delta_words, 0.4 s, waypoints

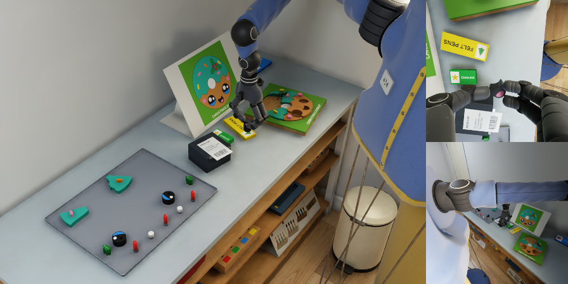R 139 1141 1532, 2 100 -3, 73 -3 -68, 22, tips 0 -24 159, 15 20 160, -15 22 160. Camera 1276, 1 63 78, 100 -1 0

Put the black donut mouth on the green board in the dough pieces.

R right 80 away 74 ccw 26 close 15t500510495i500493497m500491496
